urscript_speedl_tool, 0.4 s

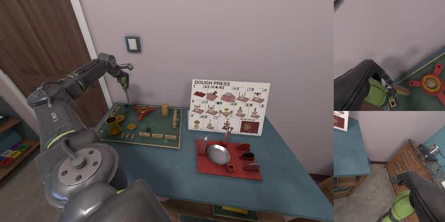R 498 323 -62, 0 100 0, 78 0 63, 96, tips 15 -12 123, 21 106 124, 4 106 125, -13 107 122, -28 104 102. L -251 377 707, -1 100 0, -13 0 -99, 4, tips 15 -31 124, 16 -55 126, 7 -45 63, -10 -42 56, -22 -42 51. Base. Head 51 38. Camera 574, 0 62 79, 100 0 0

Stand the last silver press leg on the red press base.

speedl(in_tool([0.000, 0.001, 0.000, 0.00, 0.00, 0.00]), a=5) # right
rq_move(0) # right
set_thumb([0.000, 0.000, 0.000]) # right
set_index([0.000, 0.000, 0.000]) # right
set_middle([0.000, 0.000, 0.000]) # right
set_ring([0.000, 0.000, 0.000]) # right
set_little([0.000, 0.000, 0.000]) # right
speedl(in_tool([0.233, 0.056, -0.043, 0.00, 0.00, 0.00]), a=5) # left
rq_move(255) # left
set_thumb([0.000, 0.000, 0.000]) # left
set_index([0.000, 0.000, 0.000]) # left
set_middle([0.000, 0.000, 0.000]) # left
set_ring([0.000, 0.000, 0.000]) # left
set_little([0.000, 0.000, 0.000]) # left
set_base([0.000, 0.000, 0.000])
set_head([0.00, 0.00])
